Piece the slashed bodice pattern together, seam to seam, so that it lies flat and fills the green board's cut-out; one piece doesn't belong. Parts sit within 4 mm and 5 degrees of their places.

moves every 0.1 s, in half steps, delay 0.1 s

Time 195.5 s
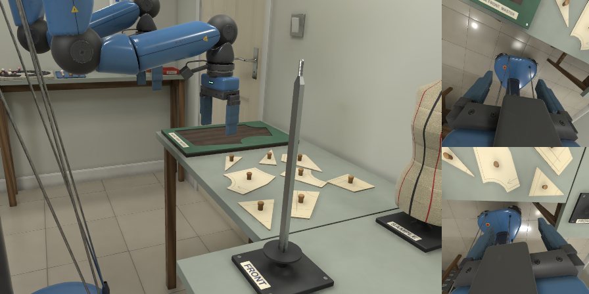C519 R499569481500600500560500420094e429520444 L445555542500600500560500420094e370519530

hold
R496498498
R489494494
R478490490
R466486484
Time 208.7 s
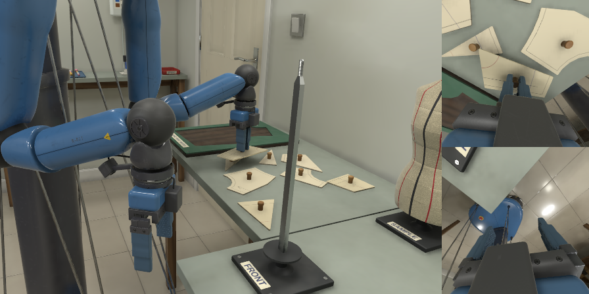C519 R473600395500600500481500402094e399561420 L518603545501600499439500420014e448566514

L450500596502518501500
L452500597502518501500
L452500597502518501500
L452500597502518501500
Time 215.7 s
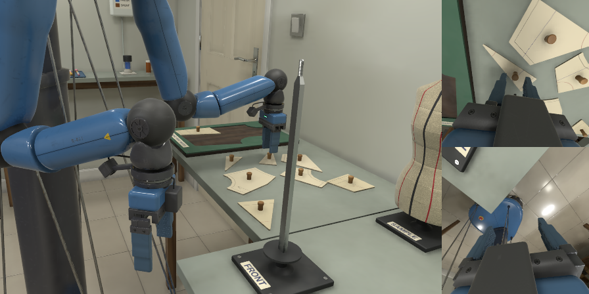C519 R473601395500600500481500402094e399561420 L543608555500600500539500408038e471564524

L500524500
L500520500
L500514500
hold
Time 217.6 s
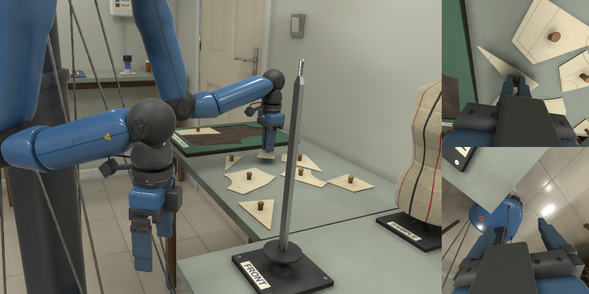C519 R473601395500600500481500402094e399561420 L541606557500600500537500407014e470564524

L427476554500530500500
L421486557500532500500
L417496560499534502500
L419500561501534503500
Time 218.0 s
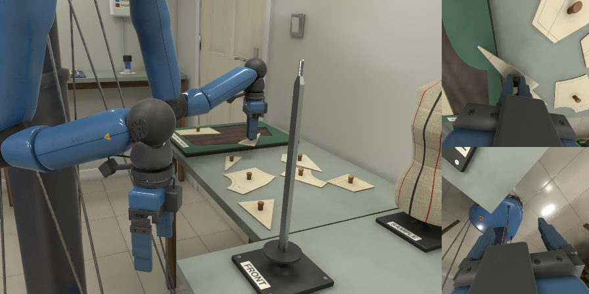C519 R473601395500600500481500402094e399561420 L526600568501600500516500401014e463565524

L419500561502534501500
L418500562502534501500
L418500562502534501500
L418502562502534501500
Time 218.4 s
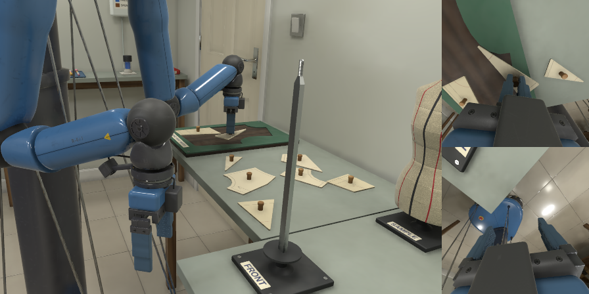C519 R473601395500600500481500402094e399561420 L508600581501600500490500401014e458566524

L419502561502534501500
L420502559501534503500
L426508556501530503500
L437514548502526501500
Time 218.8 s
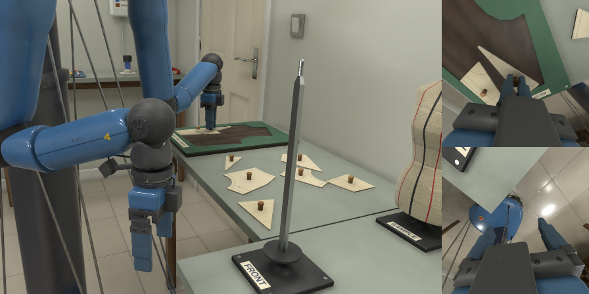C519 R473601395500600500481500402094e399561420 L490600595501600500465500406014e456566526

L452522538500520500500
L468524526500514500500
L483522514502508501500
L494516506
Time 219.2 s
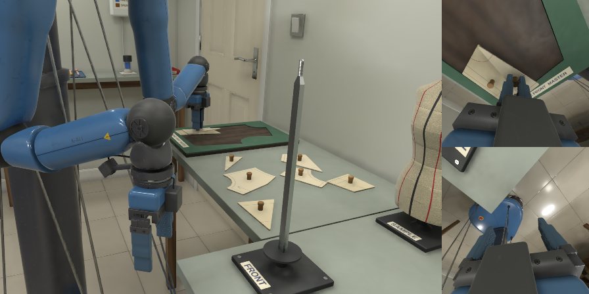C519 R473600395500600500481500402094e399561420 L479605603501600500450500413014e455565529

L499508502
hold
hold
L500500500
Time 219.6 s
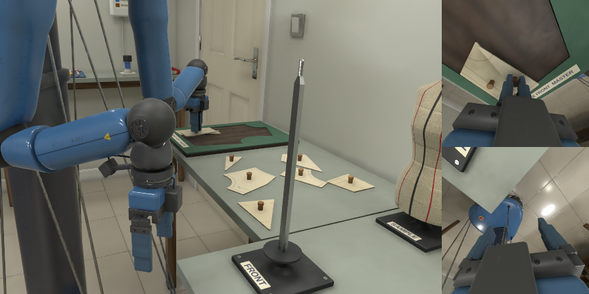C519 R473601395500600500481500402094e399561420 L478607604500600500449500414014e455565529

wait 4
L500504500
L500508500
L500510500
L500510500
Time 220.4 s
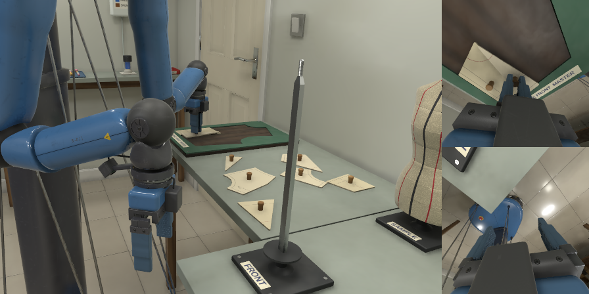C519 R473601395500600500481500402094e399561420 L478608604500600500449500414014e455565529

L500510500
L500506500
L500502500
hold
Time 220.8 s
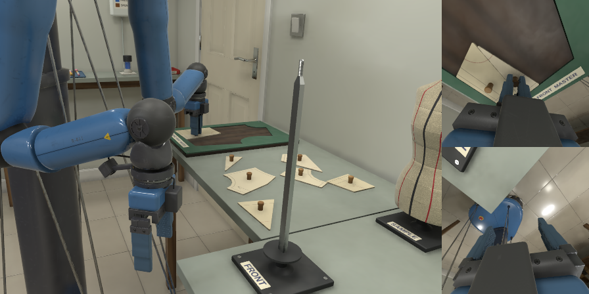C519 R473601395500600500481500402094e399561420 L478610604500600500449501414014e454565528

hold
L500500500500500500524
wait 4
L500500500
hold
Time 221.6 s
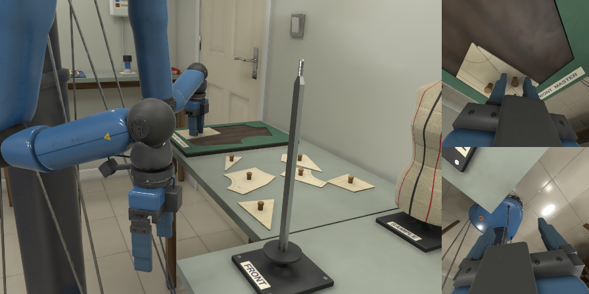C519 R473601395500600500481500402094e399561420 L478610604500600500449500414038e454565528

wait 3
L501490498
L504480497
L515468490
L529460477
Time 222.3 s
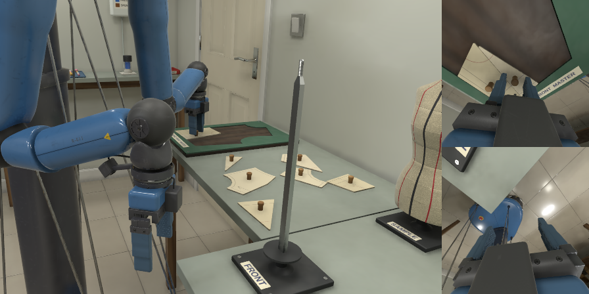C519 R473600395500600500481500402094e399561420 L478608603500600500449500414038e455565529

L551470457
L570484442
L580494437498502499500
L585498432
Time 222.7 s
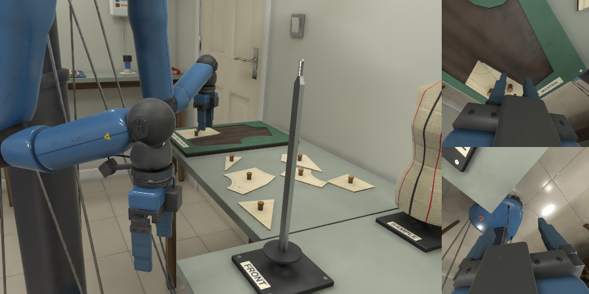C519 R473600395500600500481500402094e399561420 L489602595500600501449501414038e455566526

L585500432
L585500432
L585500432
L585500432500502500500
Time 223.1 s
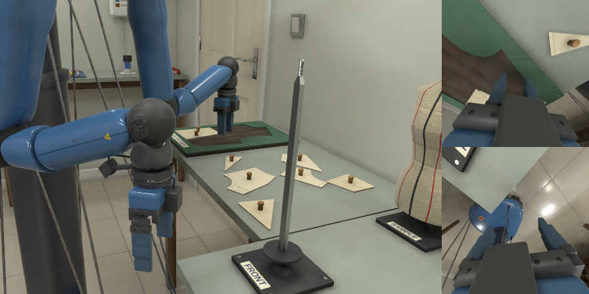C519 R473601395500600500481500402094e399561420 L508602580500600500449500414038e457566523

L587502431
L587500431
L586500433
L586500433
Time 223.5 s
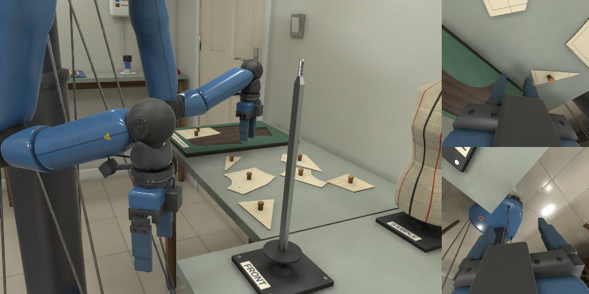C519 R473601395500600500481500402094e399561420 L526602565500600501448500415038e462565523

L585500432
L585500432
L586500433
L586500433498502499500
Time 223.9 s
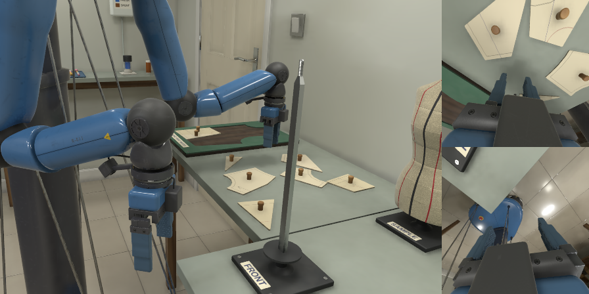C519 R473600395500600500481500402094e399561420 L545602550500600501448500415038e473563523

L586498433
L586498433
L585498432
L585500432
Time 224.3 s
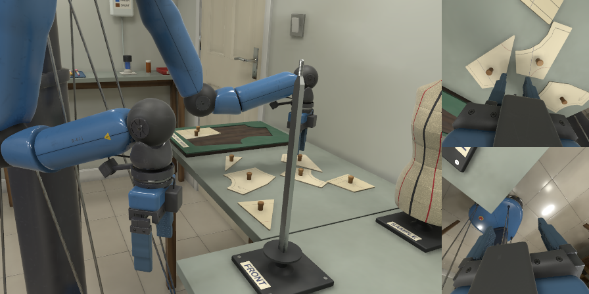C519 R473601395500600500481500402094e399560420 L564602535499600500447500415038e488558522

L584500434
L584502434
L579504438
L571508445
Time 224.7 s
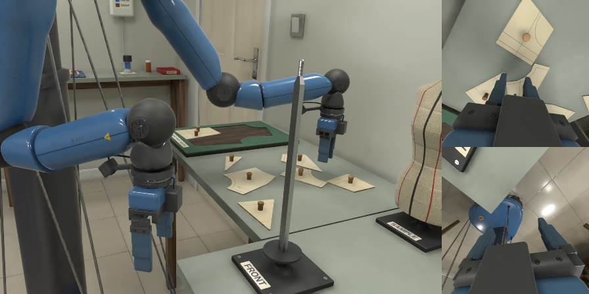C519 R473601395500600500481500402094e399560420 L583602521499600500447500415038e504549517

L555512457
L541514467499502497500
L524514481
L511512492
